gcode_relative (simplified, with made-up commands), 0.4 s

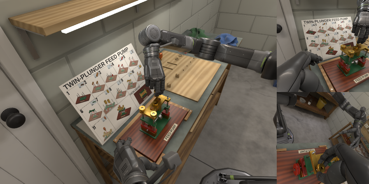R 526 -139 169, 4 3 -100, -42 91 1, 17, tips 14 29 124, 23 61 125, 6 62 125, -10 43 56, -22 42 51. L 519 139 152, -13 -60 -79, -89 43 -18, 96, tips 15 12 123, 21 -106 124, 4 -106 125, -13 -107 122, -28 -104 102. Base. Camera 426 362 610, 26 -71 -65, -96 -28 -8

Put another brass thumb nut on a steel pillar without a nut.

T1 G91 G1 X0.0 Y0.7 Z-3.9 A-2.0 B2.4 C-7.5 S1.8
